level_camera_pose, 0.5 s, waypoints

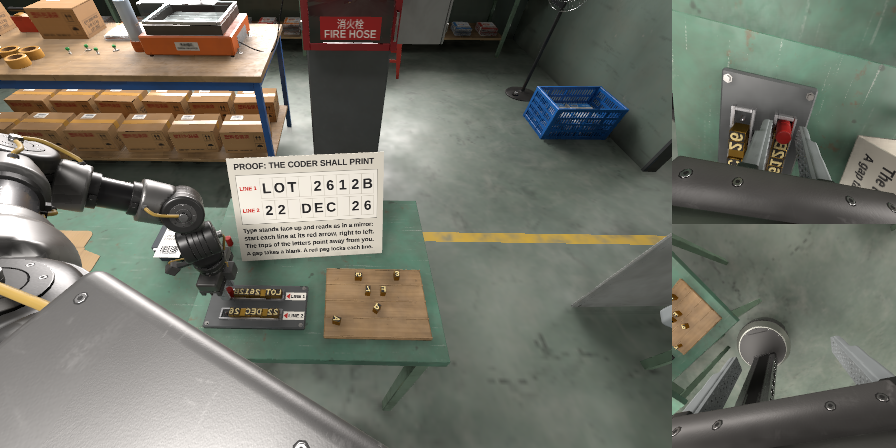R 463 348 119, 0 100 0, 88 0 -47, 110. L -284 705 370, 0 100 0, 3 0 100, 30. Base. Head 28 50. Camera 743, 0 77 64, 100 0 0
R616587280500600500588500453110 L429676342500600500503500600030 B500500500 E500500

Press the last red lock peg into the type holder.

L437660334500600500503500600034
